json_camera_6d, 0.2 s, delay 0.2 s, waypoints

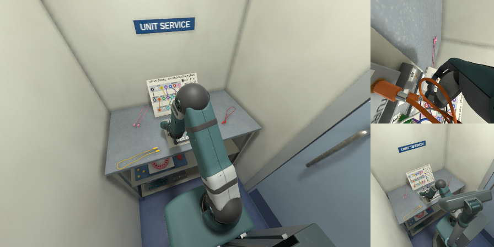R -116 3 912, 21 -17 96, -96 -24 17, 1, tips 18 35 106, 18 57 108, 6 46 63. Base. Head -19 47. Camera 740, 0 -68 -73
{"arm": {"position": [-0.116, 0.003, 0.912], "rotation": [-0.203, 0.955, 0.215, -0.956, -0.241, 0.170], "gripper": 0.001, "thumb": [0.018, 0.035, 0.106], "index": [0.018, 0.057, 0.108], "middle": [0.006, 0.046, 0.063]}, "base": [0.000, 0.000, 0.000], "head": [-0.327, 0.820]}

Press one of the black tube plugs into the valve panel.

{"arm": {"position": [-0.114, 0.018, 0.928], "rotation": [-0.200, 0.934, 0.294, -0.959, -0.249, 0.137], "gripper": 0.000, "thumb": [0.018, 0.039, 0.104], "index": [0.019, 0.052, 0.106], "middle": [0.006, 0.045, 0.064]}, "base": [-0.001, 0.000, 0.000], "head": [-0.322, 0.820]}
